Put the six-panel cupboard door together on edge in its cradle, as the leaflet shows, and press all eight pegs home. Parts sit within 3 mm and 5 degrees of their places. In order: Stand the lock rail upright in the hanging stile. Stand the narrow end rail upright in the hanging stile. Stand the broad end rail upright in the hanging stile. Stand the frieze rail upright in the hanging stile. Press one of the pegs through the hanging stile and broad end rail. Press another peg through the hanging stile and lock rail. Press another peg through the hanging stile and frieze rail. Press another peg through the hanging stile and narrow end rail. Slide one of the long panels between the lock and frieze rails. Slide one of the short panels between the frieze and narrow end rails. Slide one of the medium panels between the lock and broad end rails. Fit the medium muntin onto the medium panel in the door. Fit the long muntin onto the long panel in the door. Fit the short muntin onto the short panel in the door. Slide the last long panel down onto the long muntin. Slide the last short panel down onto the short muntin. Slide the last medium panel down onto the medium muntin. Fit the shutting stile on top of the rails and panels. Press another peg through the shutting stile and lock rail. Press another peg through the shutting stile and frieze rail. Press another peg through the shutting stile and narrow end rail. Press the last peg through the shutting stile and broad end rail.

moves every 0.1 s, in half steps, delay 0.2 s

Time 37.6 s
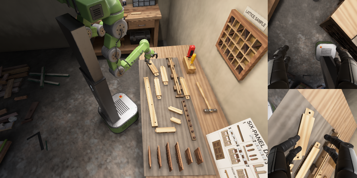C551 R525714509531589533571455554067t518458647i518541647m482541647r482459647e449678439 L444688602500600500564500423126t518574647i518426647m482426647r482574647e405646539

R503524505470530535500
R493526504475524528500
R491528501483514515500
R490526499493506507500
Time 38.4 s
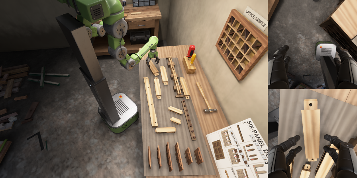C551 R526726509500600500595500531066t518458647i518541647m482541647r482459647e470677458 L444688602500600500564500423126t518574647i518426647m482426647r482574647e405646539

R502500496t500503500i500497500m500497500r500503500
R509498487500502500500t500504499i500495499m500495499r500505499
R519498474500508500500t500512498i500483497m500483497r500517497
R535498454500514500500t500503500i500496500m500496500r500504500
R551498438500518500500t500498501i500503501m500503501r500497501
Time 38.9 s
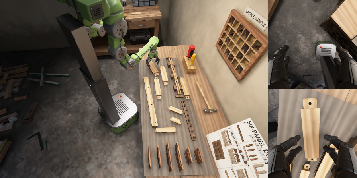C551 R527726508500600500595500530062t518461647i518539647m482539647r482461647e470677458 L444688603500600500564500423126t518574647i518426647m482426647r482574647e405646539

R562498426500522500500
R568498420497524499500t500497500
R564500422497522499500i500502500m500502500r500498500
R556498432499518498500
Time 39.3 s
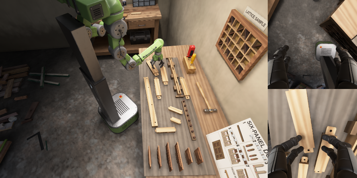C551 R538726495499600501599500517057t518463647i518536647m482536647r482464647e473677456 L444688602500600500564500423126t518574647i518426647m482426647r482574647e405646539

R539498449499514498500
R525500468499510498500
R511500484
hold
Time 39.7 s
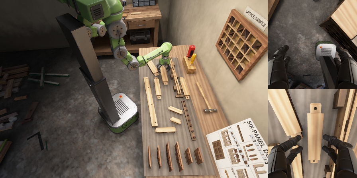C551 R550726481499600501600501503060t518462647i518538647m482538647r482463647e479676455 L444688602500600500564500423126t518574647i518426647m482426647r482574647e405646539

R500498500499500498500
hold
R498500501t500502500i500499500m500499500r500501500
R498514504t500504499i500494499m500494499r500506499
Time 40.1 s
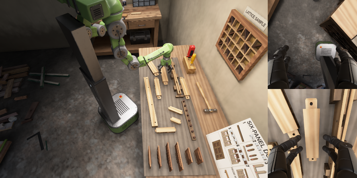C551 R552726479500600500600500501060t518462647i518538647m482538647r482462647e480676455 L444688602500600500564500423126t518574647i518426647m482426647r482574647e405646539

R495530508t500502500i500499500m500499500r500501500
R497542507499502498500
R497548502
R497538499
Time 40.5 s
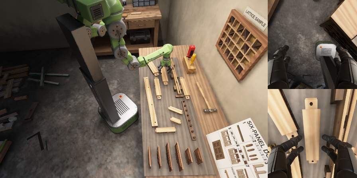C551 R552730480500600500600500501054t518465646i518534646m482534646r482466646e479676455 L444688602500600500564500423126t518574647i518426647m482426647r482574647e405646539

R499524498
R499510498
hold
hold
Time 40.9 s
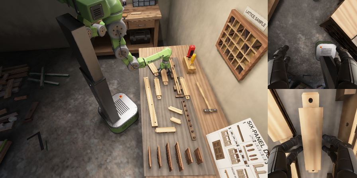C551 R552738481500600499600500500056t518464647i518536647m482536647r482464647e479677455 L444688602500600500564500423126t518574647i518426647m482426647r482574647e405646539

Rt500503500i500497500m500497500r500503500
Rt500508500i500491500m500491500r500509500
Rt500503499i500495499m500495499r500505499
Rt500512497i500482496m500482496r500518496
Rt500522493i500470489m500469489r500530489
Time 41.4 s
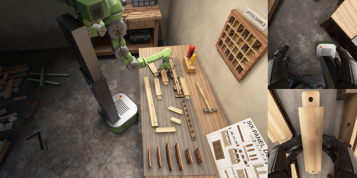C551 R551738480501600500600499500054t518465647i518535647m482535647r482465647e478677455 L444688602500600500564500423126t518574647i518426647m482426647r482574647e405646539

Rt500529489i500461483m500461483r500539483
Rt500528490
Rr500536485
Rt500526491
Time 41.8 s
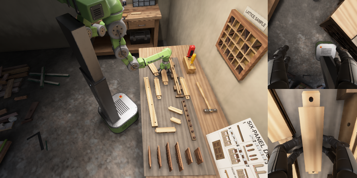C551 R552739480501600499600499500041t518472645i518529646m482529646r482473645e478677455 L444688602500600500564500423126t518574647i518426647m482426647r482574647e405646539

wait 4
R497496499
hold
hold
hold
R499490498
R499480498498498501500
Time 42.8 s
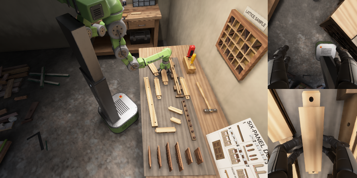C551 R551738480501600500600499500041t518472645i518529646m482529646r482473645e478677455 L444688602500600500564500423126t518574647i518426647m482426647r482574647e405646539

R497464499494494501500
R498448501488488500500
R500442504478476502500
R501446506465464505500
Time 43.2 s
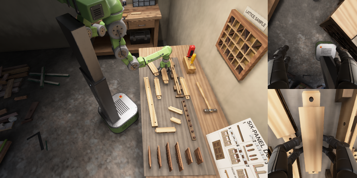C551 R551733480500600496600500503041t518472645i518529646m482529646r482473645e479677455 L444688602500600500564500423126t518574647i518426647m482426647r482574647e405646539

R503456508459456509500
R505464508454452513500
R508468509453450515500
R506470510453450520500
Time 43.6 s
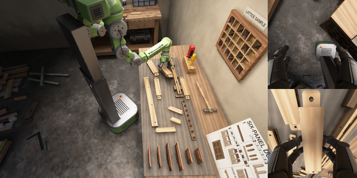C551 R552723481500597475596506526041t518472645i518529646m482529646r482473645e484673461 L444688602500600500564500423126t518574647i518426647m482426647r482574647e405646539

R506472510454452521500
R508476509456454523500
R511476510457454525500
R511478510457454529500
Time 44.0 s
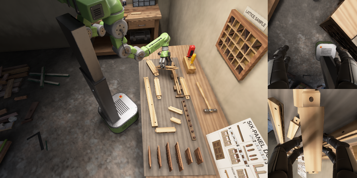C551 R554716482504580440575537555041t518472645i518529646m482529646r482473645e490666471 L444688602500600500564500423126t518574647i518426647m482426647r482574647e405646539

R512480511458456531500
R512482511458456531500
R514482510459456533500
R513484509460458534500
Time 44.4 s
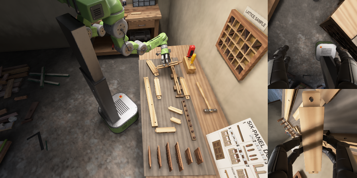C551 R557711484513558420543570558041t518472645i518529646m482529646r482473645e494659481 L444688602500600500564500423126t518574647i518426647m482426647r482574647e405646539

R513486509460458534500
R513486509461458536500e500484523
R513486509461460536500
R513484509460460534500
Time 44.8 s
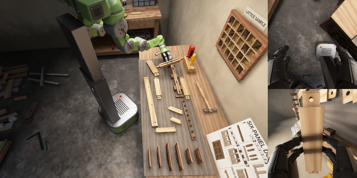C551 R561707486528537411504592539041t518472645i518529646m482529646r482473645e495655488 L444688602500600500564500423126t518574647i518426647m482426647r482574647e405646539

R510486508459458535500
R510484508459458535500
R509484506460458534500
R510484505459458533500
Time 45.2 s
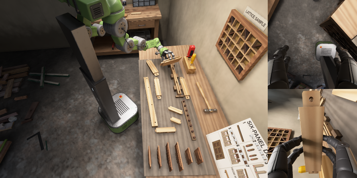C551 R564704488545522414473596510041t518472645i518529646m482529646r482473645e493654489 L444688603500600500564500423126t518574647i518426647m482426647r482574647e405645539

R508482505457458529500
R508482505454456529500
R507482503455456526500
R507482503456456523500
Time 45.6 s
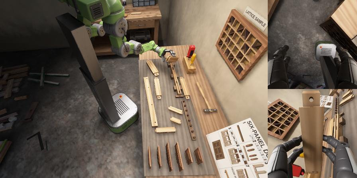C551 R568700491570510429452580463041t518472645i518529646m482529646r482473645e484658482 L444688602500600500564500423126t518574647i518426647m482426647r482574647e405645539

R507482503454454521500
R506484501452454518500
R504488500452454514500
R506492499453454511500
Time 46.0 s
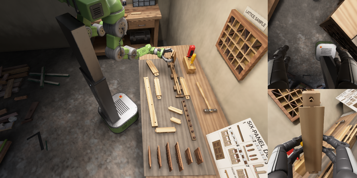C551 R570696493589504455459551424041t518472645i518529646m482529646r482473645e474660468 L444688602500600500564500423126t518574647i518426647m482426647r482574647e405645539

R509498499453454508500
R510504496457458503500
R507510496468468501500
R504508495479478501500
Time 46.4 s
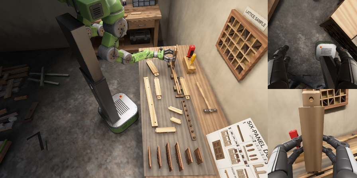C551 R572695494599501487487516402041t518472645i518529646m482529646r482473645e464659454 L444688602500600500564500423126t518574647i518426647m482426647r482574647e405645539

R501504497490490499500e495490496 Le500502500
R499500498497498499500
hold
hold
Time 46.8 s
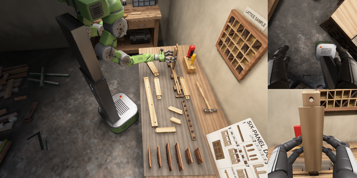C551 R573697495600501500500502400041t518472645i518529646m482529646r482473645e461658449 L444688602500600500564500423126t518574647i518426647m482426647r482574647e405646539

hold
hold
R500504496500498500500
R501510497497498499500
R499516498
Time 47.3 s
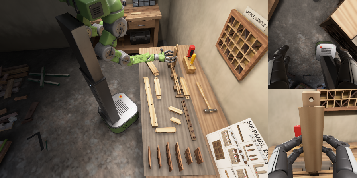C551 R573697494600501500500502400041t518472645i518529646m482529646r482473645e461657450 L444688602500600500564500423126t518574647i518426647m482426647r482574647e405646539

R499520498
R499526498
R499530498
R497528499
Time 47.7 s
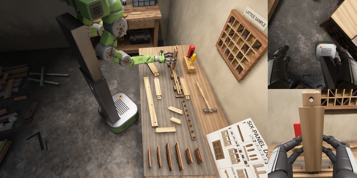C551 R574701494600501501501500400041t518472645i518529646m482529646r482473645e462659450 L444688602500600500564500423126t518574647i518426647m482426647r482574647e405646539

R499524498
R499512498
hold
hold
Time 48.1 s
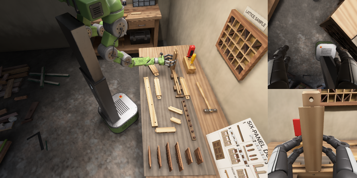C551 R574707494600501501501500400041t518472645i518529646m482529646r482473645e464662452 L444688602500600500564500423126t518574647i518426647m482426647r482574647e405646539

hold
R499502498t500520494i500471490m500470489r500527491
Rt500507498i500489498m500489498r500510498
Rt500499500i500500501m500500501r500499500
Rt500499500i500501500m500501500r500499500
Rt500499500i500501500m500501500r500499500
Rt500499500i500502499m500502499r500499500
Rt500495500i500505500m500505500r500494500
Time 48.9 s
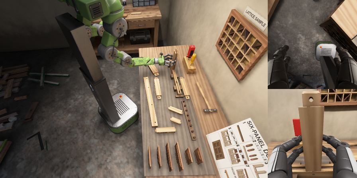C551 R573707494600501501501500400045t518469646i518531646m482531647r482470646e464662452 L444688602500600500564500423126t518574647i518426647m482426647r482574647e405646539

Rt500493500i500506500m500506500r500492500
hold
Rt500498500r500497500
R496498498t500500501m500501500r500499501
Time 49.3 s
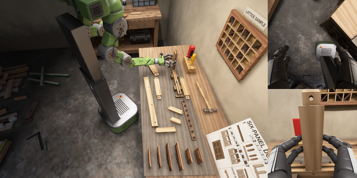C551 R574707494600501501501500400054t518465646i518535646m482535646r482466646e464662452 L444688602500600500564500423126t518574647i518426647m482426647r482574647e405646539

R487498499
R476498499
R461496494506508501500
R450496489514518503500t500503500i500497500m500497500r500503500
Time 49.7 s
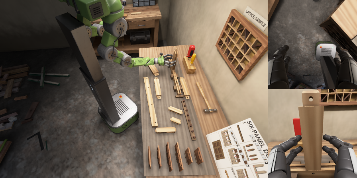C551 R572707494600501501501500400059t518463647i518537646m482537646r482462646e463662451 L444688602500600500564500423126t518574647i518426647m482426647r482574647e405646539

R454500479521532508500t500504500i500495500m500495500r500505500
R464506468527544514500t500511498i500484498m500484498r500516497
R475512457533548522500t500503500i500497500m500497500r500503500
R486518447534550528500t500498500i500503500m500503500r500497500
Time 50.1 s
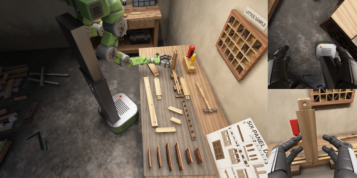C551 R564707492600504492492507401056t518464647i518536646m482536646r482463647e461660450 L444688602500600500564500423126t518574647i518426647m482426647r482574647e405646539

R498520440535550533500i500507501m500507501r500493501
R506520437533546538500
R515520437534542543500
R526520436535540544500
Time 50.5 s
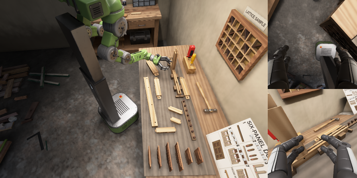C551 R560712480586530458451526417050t518467646i518533646m482533646r482467646e463657453 L444688603500600500564500423126t518574647i518426647m482426647r482574647e405646539

R538518441535538544500
R549518443537536543500
R558518445539534544500e592470518 Le500502500
R564516448541532543500
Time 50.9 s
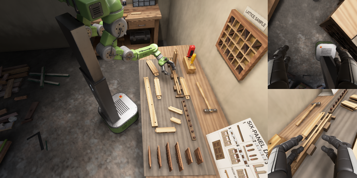C551 R564717466555566449421523444052t518466646i518534646m482534647r482466646e470652456 L444688602500600500564500423126t518574647i518426647m482426647r482574647e405646539

R571512451545532538500
R573512454548532531500
R572510460550532523500
R564508467547530515500
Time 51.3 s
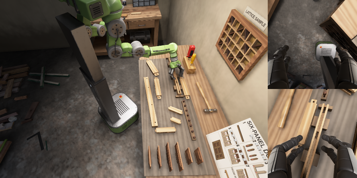C551 R578723455518592464405508471052t518466646i518534646m482534647r482466646e494646458 L444688603500600500564500423126t518574647i518426647m482426647r482574647e405646539

R546504479535522507500
R526502489524514501500
R508500495
R500498500503502498500
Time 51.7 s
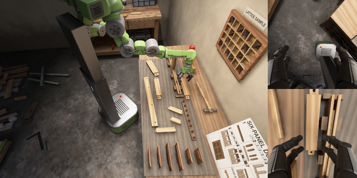C551 R590726449501600492400500492052t518466646i518534646m482534647r482466646e517640450 L444688602500600500564500423126t518574647i518426647m482426647r482574647e405646539

hold
R498498501
R499500498
R498516501500502500500e501514502 Le501498502
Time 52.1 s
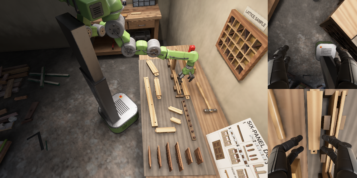C551 R592726448500600500400500497052t518466646i518534646m482534647r482466646e519639448 L444688602500600500564500423126t518574647i518426647m482426647r482574647e405646539

R497530502500504500500
R495530503500504500500
R497524502
R501518502
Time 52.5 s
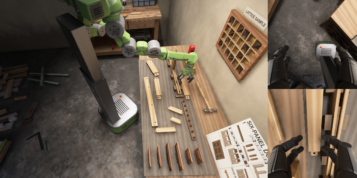C551 R592729449500600500400500498052t518466646i518534646m482534647r482466646e519642449 L444688602500600500564500423126t518574647i518426647m482426647r482574647e405646539

R506514501
R507514500
R504516500
R502514499
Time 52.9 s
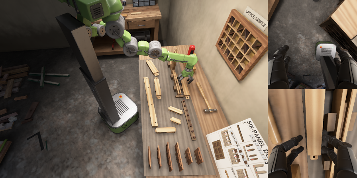C551 R593735449500600500400500499053t518466646i518534646m482534647r482466646e522643449 L444688602500600500564500423126t518574647i518426647m482426647r482574647e405646539

R500512500
R497506499
hold
R497498499
